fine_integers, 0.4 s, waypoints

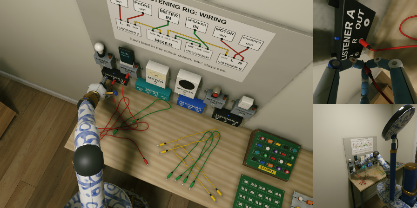R 640 280 114, 72 19 -67, -69 18 -70, 8, tips 0 -10 133, 11 6 133, -11 7 134. Base. Camera 199 -172 1282, 35 13 -93, 38 -92 1
63998,28030,11436,-15721,17485,-4834,799,0,-1045,13314,1089,616,13329,-1093,708,13422,0,0,0

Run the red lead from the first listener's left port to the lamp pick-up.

64464,27916,10960,-15699,17401,-4882,0,0,-890,13207,440,418,12934,-449,451,13023,1,-13,0
